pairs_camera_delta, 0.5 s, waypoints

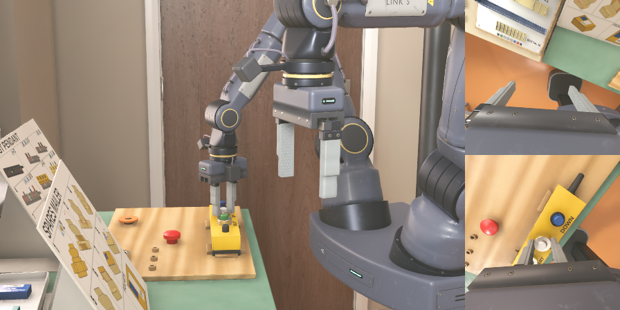R -21 128 1591, 0 98 20, 78 -13 61, 33. L 96 29 876, 1 98 20, -36 -19 92, 110. Base. Camera 523, 0 -98 -20

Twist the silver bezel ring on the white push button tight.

R: position x=+0 y=+0 z=+0 rotation rx=+0.2 ry=+64.7 rz=+13.4 grip=-32 | L: position x=+0 y=+0 z=+0 rotation rx=+0.1 ry=+0.0 rz=-0.1 | base forward=+0 left=+0 turn_left=+0.0
